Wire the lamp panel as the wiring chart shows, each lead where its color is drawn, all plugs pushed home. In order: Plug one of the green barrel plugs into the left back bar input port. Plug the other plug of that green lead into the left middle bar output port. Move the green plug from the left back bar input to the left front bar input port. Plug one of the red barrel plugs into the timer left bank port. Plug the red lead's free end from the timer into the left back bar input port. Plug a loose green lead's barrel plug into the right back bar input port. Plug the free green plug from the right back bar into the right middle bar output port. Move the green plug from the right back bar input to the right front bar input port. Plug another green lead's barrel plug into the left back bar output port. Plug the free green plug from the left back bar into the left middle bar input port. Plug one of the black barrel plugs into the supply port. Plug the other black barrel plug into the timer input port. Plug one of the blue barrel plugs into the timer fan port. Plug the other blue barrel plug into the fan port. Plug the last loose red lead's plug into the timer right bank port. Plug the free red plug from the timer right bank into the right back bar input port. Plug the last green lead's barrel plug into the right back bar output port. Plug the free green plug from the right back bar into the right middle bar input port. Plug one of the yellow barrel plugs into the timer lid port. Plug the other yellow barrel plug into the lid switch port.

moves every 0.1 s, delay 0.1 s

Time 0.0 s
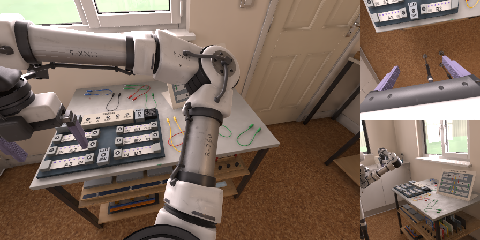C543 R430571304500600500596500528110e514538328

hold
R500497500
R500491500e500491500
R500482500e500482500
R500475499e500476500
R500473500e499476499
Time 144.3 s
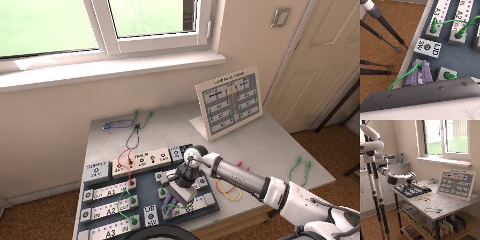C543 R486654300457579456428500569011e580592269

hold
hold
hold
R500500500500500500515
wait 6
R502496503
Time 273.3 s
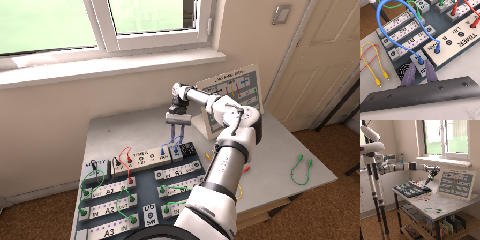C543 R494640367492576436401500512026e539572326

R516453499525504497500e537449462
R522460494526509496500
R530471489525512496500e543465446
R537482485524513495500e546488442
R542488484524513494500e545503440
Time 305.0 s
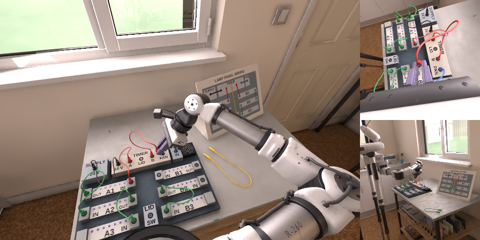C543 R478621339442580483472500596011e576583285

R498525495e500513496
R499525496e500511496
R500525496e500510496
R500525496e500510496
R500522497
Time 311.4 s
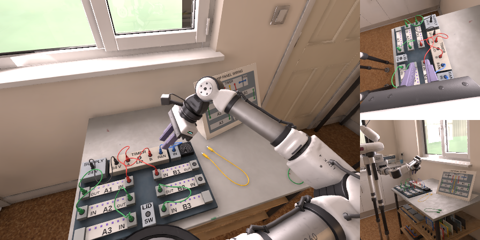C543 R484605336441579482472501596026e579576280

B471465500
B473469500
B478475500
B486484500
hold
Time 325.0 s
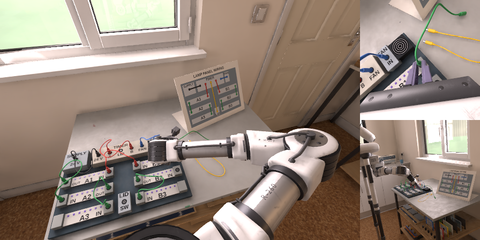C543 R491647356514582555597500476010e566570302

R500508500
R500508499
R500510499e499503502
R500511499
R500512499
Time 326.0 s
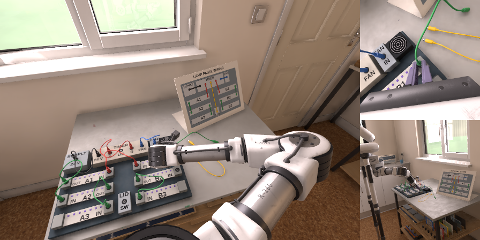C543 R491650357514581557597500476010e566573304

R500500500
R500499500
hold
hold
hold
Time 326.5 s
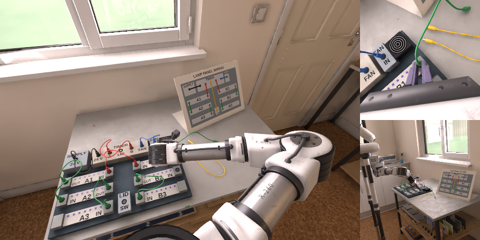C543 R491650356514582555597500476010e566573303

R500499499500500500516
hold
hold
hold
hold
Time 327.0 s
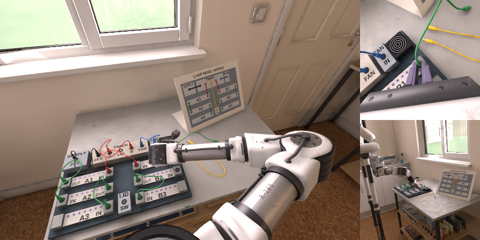C543 R491650356514582555597500476010e566573303

R500499500
hold
hold
R500498499
R499495496
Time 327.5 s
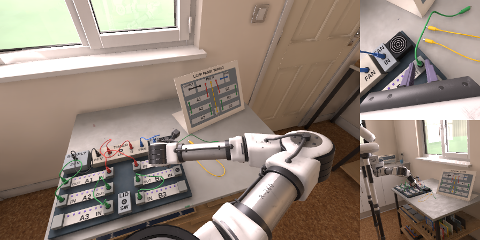C543 R491650356514582555597500476026e566572303

R499490493500499500500
R499486492500498500500
R500482493500494500500e505483489
R500479494499490500500e509477483
R503478497499485500500e512474474
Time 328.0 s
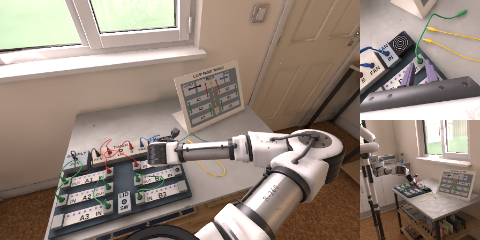C543 R490644353512582556598500480026e567568300

R505479501498481500500e515473467
R507481505497477500500e514472463
R509482508497474500500e510468462
R511484510497472500500e509477464
R512486510497471500500e510491468
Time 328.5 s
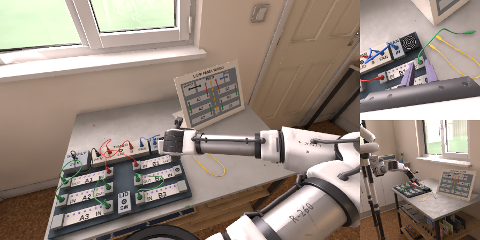C543 R493634354492585553599500515026e573554284

R513489511498471499500e507496476
R513491511498471499500e504497484
R515494512498471498500e504505492
R516497513498471498500e506517498
R517500512498471498500e507526502
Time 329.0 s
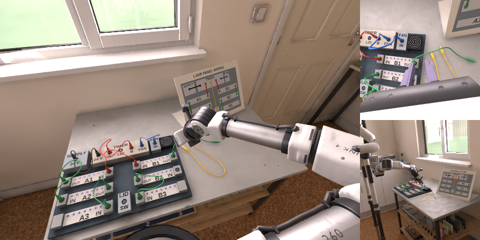C543 R500628360470587539579500561026e577551273

R517501511498470498500e505529507
R517501511498470498500e502527512
R518500512499471498500e498522517
R519501512499471497500
R519502512500471497500
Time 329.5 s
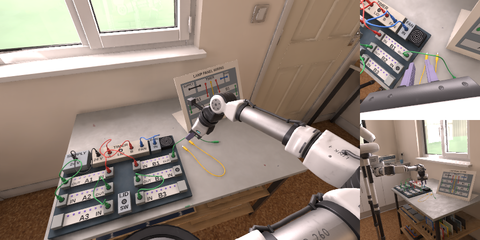C543 R509628366458589517539501592026e578564278

R519504512500471497500
R519506511500471497500e490510525
R519508511500471496500e488506526
R519509512501471496500e487504525
R519511512501472497500e486505525
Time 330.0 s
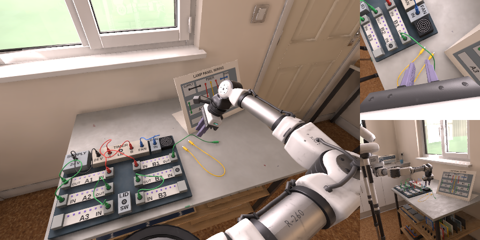C543 R518630372459591494488501599026e574571290

R520511512501472497500
R520511511501471497500
R519512511502471497500e484503524
R519513512502471497500e484498520
R519513512503472497500e484497521
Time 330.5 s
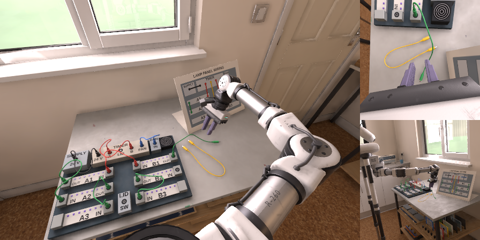C543 R528635378471593478441500581026e566574303

R517513511502474498500
R515512509502477498500
R511510507502481499500
R508507505502486499500
R505505503501492499500
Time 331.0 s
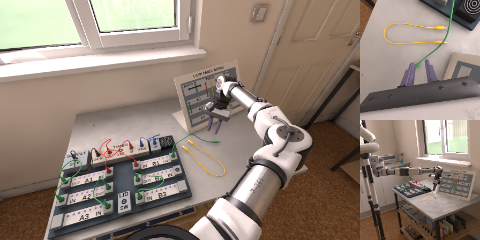C543 R536641383485595471412500548026e559575311

R503502502
R501501501500499500500
R500500500
hold
R500500500502503499500
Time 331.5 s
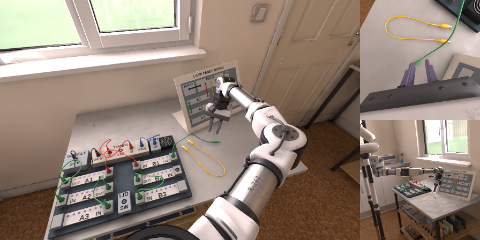C543 R538643384487595471409500541026e558576312

R499500501506507497500
R500500502511511494500e516490481
R500501503516516491500
R501501503518520489500
R500500503518521487500
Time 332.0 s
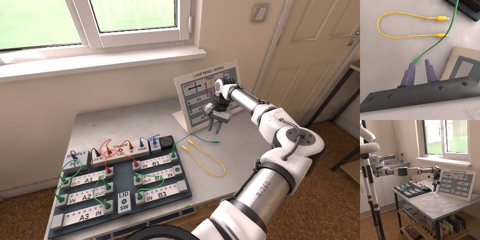C543 R538643385492599486416501554026e564572305

R501499503516520485500e507479487
R501499502515520484500
R503499501514521483500
R503499500513521482500
R503498500511521481500
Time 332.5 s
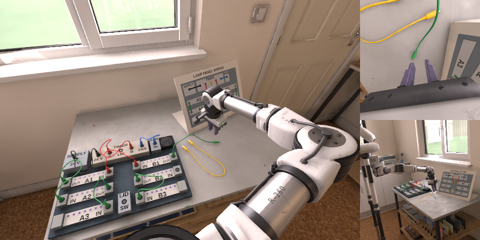C543 R539643386519597514441500581026e567564299

R503497499510521480500
R503497498508521479500e476490526
R503497497507521479500
R502500497505519480500
R501507496503516483500
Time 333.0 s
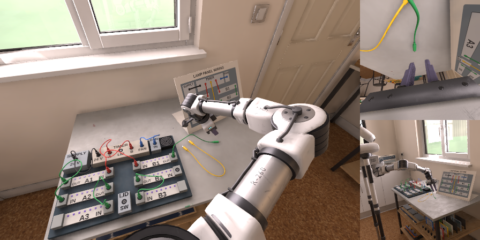C543 R540642385554583516471500596026e557559310

R500516496502513486500
R500524497501509490500
R499526497500506493500
R499521498500504495500
R499513499500503497500
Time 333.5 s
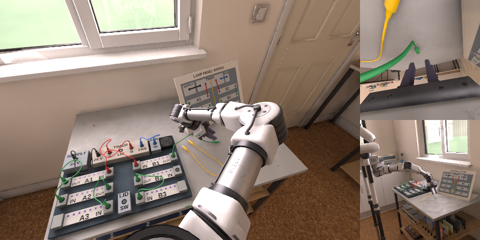C543 R541649383575566504495500600026e547567321

R500506499
Re498497501
hold
hold
hold
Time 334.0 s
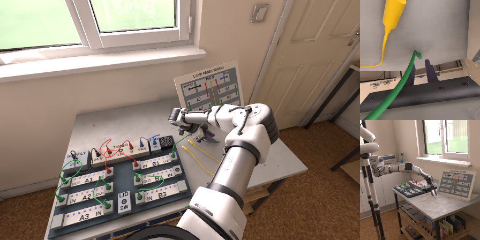C543 R540653383578563502498500600026e545569323

R501501500
R502503500500499499500
R504504501
R504504501
R504504501500499499500
R503505500
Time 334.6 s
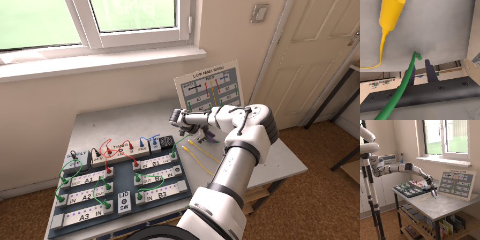C543 R542655383578562502497500600026e545570323

R503505500
R504504500500499499500
R504504501
R503505501
R502506500
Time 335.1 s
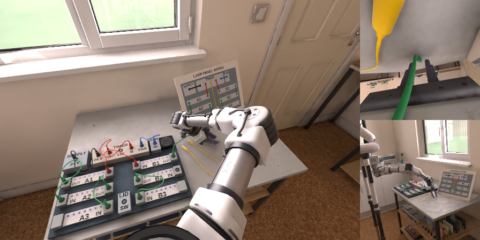C543 R543657383579561503496500600026e545572323

R502505500
R502505500
R501506500
R500505500
R500500500
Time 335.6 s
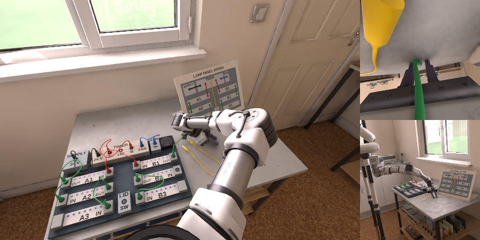C543 R544660384579561504496500600026e545573323

hold
hold
hold
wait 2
R496497500500499500500
R491494499
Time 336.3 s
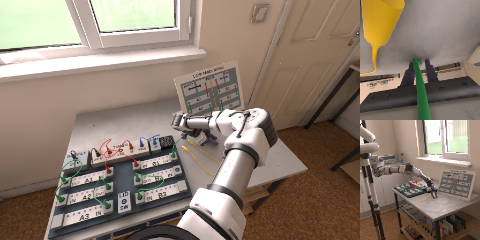C543 R544660383579561504496500600026e545573323

R485490499500498500500
R483488499500497500500
R485488500
R489491500500499500500
R494495500
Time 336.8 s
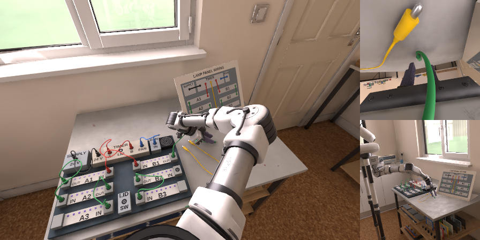C543 R538655383579561507492500600026e544570323

hold
R500500499
hold
hold
R502502500
R503503500
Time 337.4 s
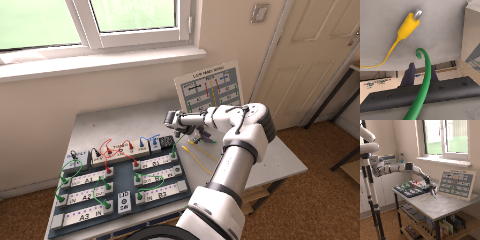C543 R536654383579561507492500600026e544570324

R504504500500500501500
R504504501
R504504501
R503504500
R503504500
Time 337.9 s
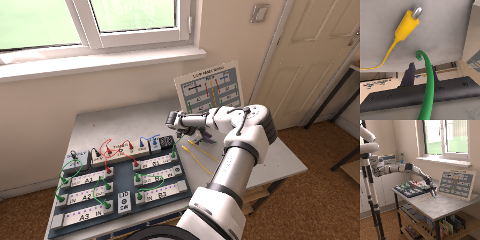C543 R538655383578562507492500600026e544571323

R504504500500501501500
R504503500
R503503500
R502504501
R502505501
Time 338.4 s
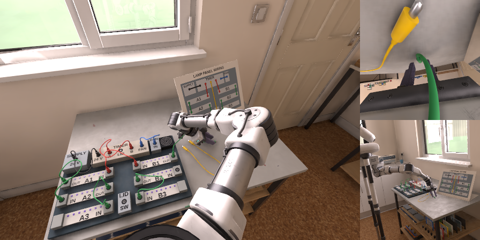C543 R540657383578563506493500600026e545572323

R501505500
R501505500
R501506500
R500506500
R500500500
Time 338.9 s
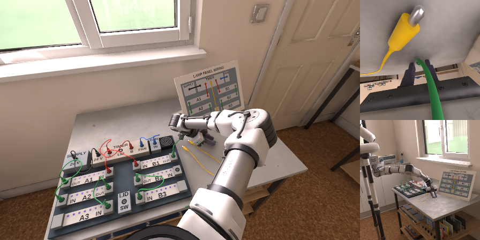C543 R541660383578562506493500600026e545574323

hold
hold
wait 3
R500500500500500500474
hold
hold
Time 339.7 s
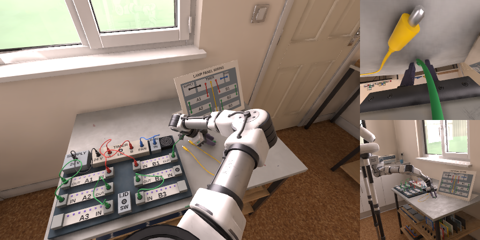C543 R541660383578562506492500600026e545574323

hold
hold
hold
hold
R499497499
R499494499
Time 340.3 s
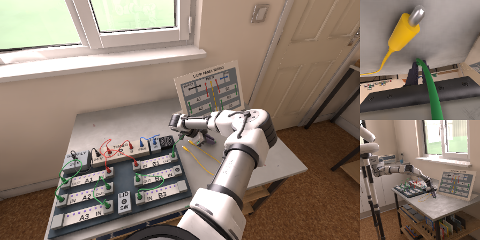C543 R541660383578562506492500600011e545574323

R498489497500500502500
R496486495499500505500
R492481492499500510500
R489478489499501514500
R485476486499501519500
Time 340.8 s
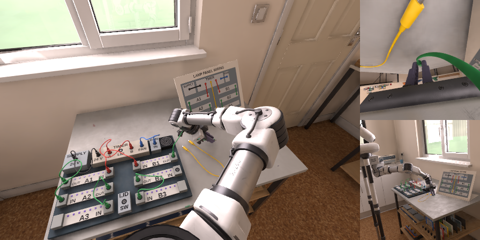C543 R539654381573568506492500600011e549569320

R482476483498501524500
R479478480498501528500e530489467
R477480478498501529500e530494464
R474484477498501530500
R472489475498501530500
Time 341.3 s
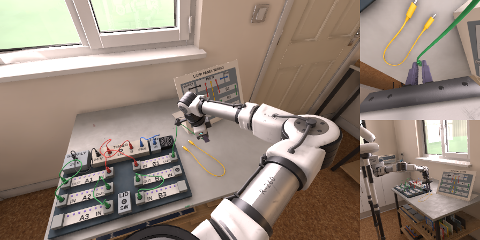C543 R528641371534594502494500600011e563562305

R471493474498502531500
R470496472498501531500e523528464
R468498471498501531500e522533463
R468499470499501530500e517539462
R469500470499501529500e514542461
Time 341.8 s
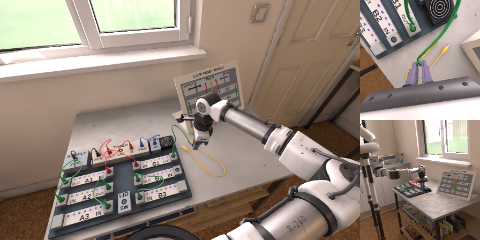C543 R512638357482598499496500600011e576574286

R470501472499501528500e509544463
R473503475499501524500e504542468
R477505478499501520500e501537471
R482508482499500514500
R487509486499500510500
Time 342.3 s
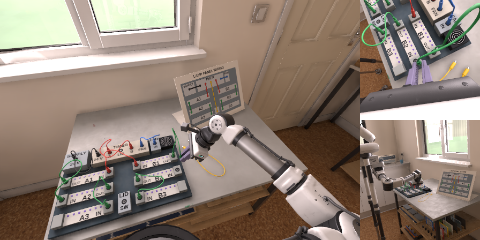C543 R499640344443582499498500600011e580595269

R491509491
R495508494500500502500
R498505497
hold
R500500500
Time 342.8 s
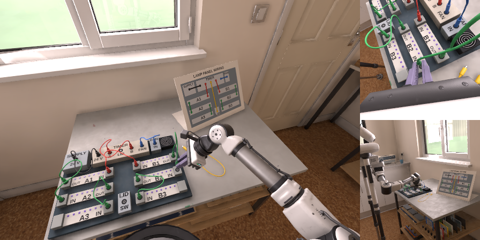C543 R496643340438579498497500600011e579602264

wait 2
R500503500
R501506500
R501508500
R501507500
R500507500
R500506500
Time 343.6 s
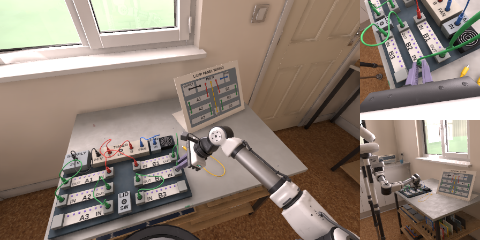C543 R496646340438579498497500600011e579603263

R500506500
R501507500
R500508500
R500509500
R500511500e500501500
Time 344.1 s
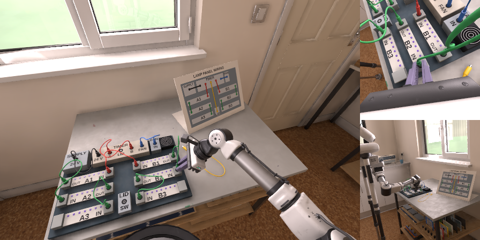C543 R496649340438578498497500600011e578605263

R500512500
R500511500
hold
hold
R500504500
R500502500
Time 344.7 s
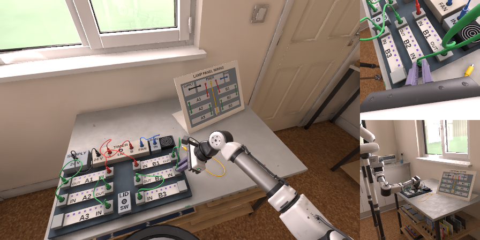C543 R496651340437578498497500600011e578606263

R500500500
R500499500
R500498500
hold
hold
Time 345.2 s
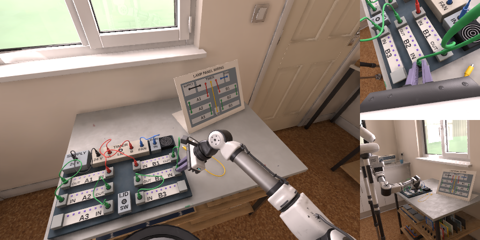C543 R496650340438579498497500600011e578605263

R500500500
hold
hold
hold
R500500500500500500515
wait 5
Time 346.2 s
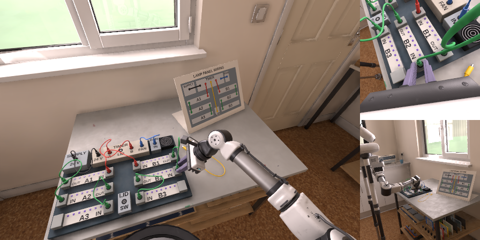C543 R496651340438579498497500600026e578605263

R501498500
R504494500
R508490500500501500500
R510487501500503499500
R511485502500506498500
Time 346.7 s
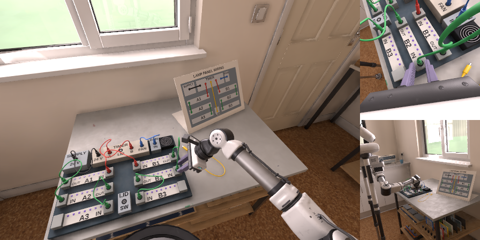C543 R498648340438579499498500600026e579604262

R512483503499509496500
R512483503499514494500
R509485504499519492500e507475492
R507488504498523491500e506473495
R505490504497525490500e505469501
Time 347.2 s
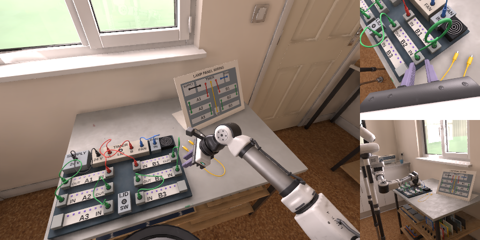C543 R503640341446584509518500598026e582596258

R505491504496527490500
R504492504495528490500
R504492504494528490500
R504492503492528491500
R504491501491528492500e495470525
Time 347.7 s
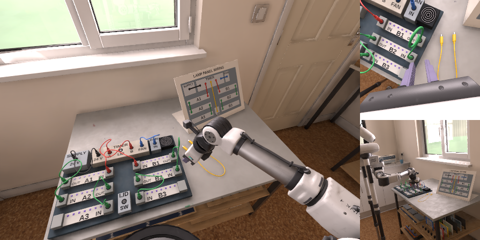C543 R506635344471593523561500579026e583580262

R504491501491528493500e493470526
R503491501491528493500e493473525
R503491501490528495500e490478526
R503491500489528496500e490480524
R502491499488528497500e490481522
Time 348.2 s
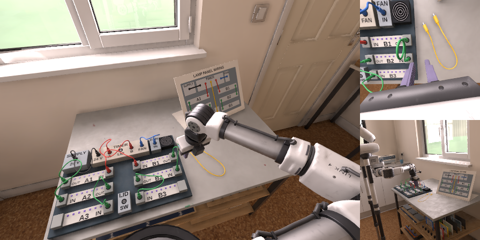C543 R507631344493598516592500540026e580566275

R501491499488528498500
R501490499488528499500
R501490499488528500500
R500491499489528501500
R498491500489528502500e495493508
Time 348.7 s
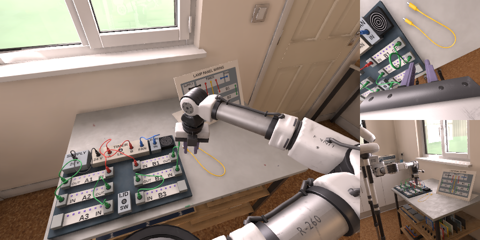C543 R508626344499600496600500491026e575559284

R498490500489528503500e497495505
R498490500489527505500e499496501
R498490500490527506500
R498491502490528507500
R498493503491528508500
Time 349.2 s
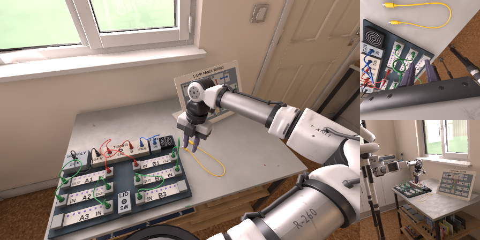C543 R507621343487597480583500444026e574557286

R499494505492528509500
R499495507493528509500e506505488
R499497509494528510500
R500498510495528510500
R500499511496527511500
